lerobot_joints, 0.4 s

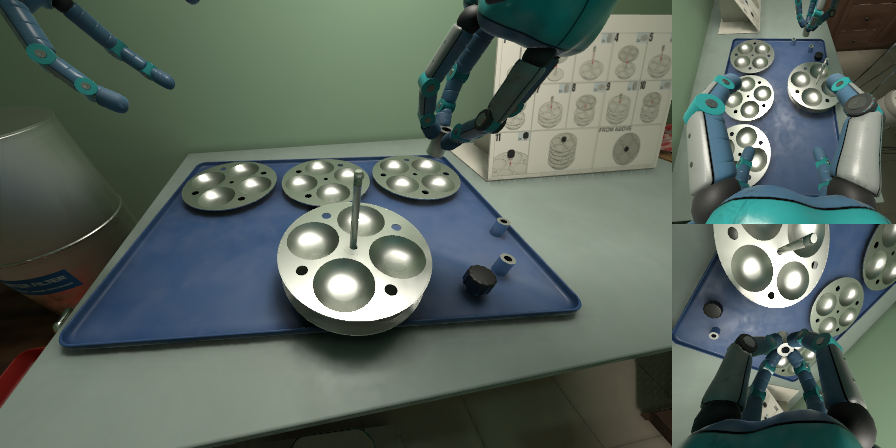R joints 73 57 -66 133 74 -81 97, 371 -141 178, 25 19 -95, 97 -11 23, 12, tips 0 -12 123, 14 0 122, 0 14 123, -12 0 123. L joints 60 64 -52 108 -60 56 -92, 438 131 242, -2 -79 -62, -72 -42 56, 114, tips 0 64 123, 64 0 123, 0 -64 123, -64 0 123. Torso joints 487. Base. Head -6 42. Camera 159 -9 257, 74 -8 -67, -10 -99 0
{"right_j1.pos": 72.7, "right_j2.pos": 57.0, "right_j3.pos": -65.6, "right_j4.pos": 133.3, "right_j5.pos": 73.6, "right_j6.pos": -80.6, "right_j7.pos": 96.6, "right_grip.pos": 10, "right_thumb_x.pos": 0.0, "right_thumb_y.pos": -12.0, "right_thumb_z.pos": 123.1, "right_index_x.pos": 13.7, "right_index_y.pos": 0.0, "right_index_z.pos": 122.2, "right_middle_x.pos": 0.0, "right_middle_y.pos": 13.6, "right_middle_z.pos": 122.9, "right_ring_x.pos": -12.0, "right_ring_y.pos": 0.0, "right_ring_z.pos": 123.3, "left_j1.pos": 59.8, "left_j2.pos": 64.3, "left_j3.pos": -51.7, "left_j4.pos": 107.8, "left_j5.pos": -60.0, "left_j6.pos": 56.0, "left_j7.pos": -92.1, "left_grip.pos": 90, "left_thumb_x.pos": 0.0, "left_thumb_y.pos": 63.5, "left_thumb_z.pos": 123.4, "left_index_x.pos": 63.5, "left_index_y.pos": 0.0, "left_index_z.pos": 123.1, "left_middle_x.pos": 0.0, "left_middle_y.pos": -63.9, "left_middle_z.pos": 123.0, "left_ring_x.pos": -63.6, "left_ring_y.pos": 0.0, "left_ring_z.pos": 123.2, "t1.pos": 486.9, "forward.pos": 0.0, "left.pos": 0.0, "turn_left.pos": 0.0, "pan.pos": -6.0, "tilt.pos": 42.1}

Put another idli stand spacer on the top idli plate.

{"right_j1.pos": 80.3, "right_j2.pos": 44.9, "right_j3.pos": -66.2, "right_j4.pos": 132.1, "right_j5.pos": 74.8, "right_j6.pos": -86.9, "right_j7.pos": 112.7, "right_grip.pos": 0, "right_thumb_x.pos": 0.0, "right_thumb_y.pos": -3.4, "right_thumb_z.pos": 118.9, "right_index_x.pos": 4.7, "right_index_y.pos": 0.0, "right_index_z.pos": 118.2, "right_middle_x.pos": 1.0, "right_middle_y.pos": 1.6, "right_middle_z.pos": 116.9, "right_ring_x.pos": 1.2, "right_ring_y.pos": 0.0, "right_ring_z.pos": 116.5, "left_j1.pos": 60.3, "left_j2.pos": 64.4, "left_j3.pos": -51.6, "left_j4.pos": 107.9, "left_j5.pos": -59.8, "left_j6.pos": 56.3, "left_j7.pos": -91.7, "left_grip.pos": 90, "left_thumb_x.pos": 0.0, "left_thumb_y.pos": 64.1, "left_thumb_z.pos": 123.1, "left_index_x.pos": 63.0, "left_index_y.pos": 0.0, "left_index_z.pos": 123.0, "left_middle_x.pos": 0.0, "left_middle_y.pos": -63.5, "left_middle_z.pos": 123.1, "left_ring_x.pos": -63.4, "left_ring_y.pos": 0.0, "left_ring_z.pos": 123.7, "t1.pos": 482.5, "forward.pos": 0.0, "left.pos": 0.0, "turn_left.pos": 0.0, "pan.pos": -6.0, "tilt.pos": 42.1}
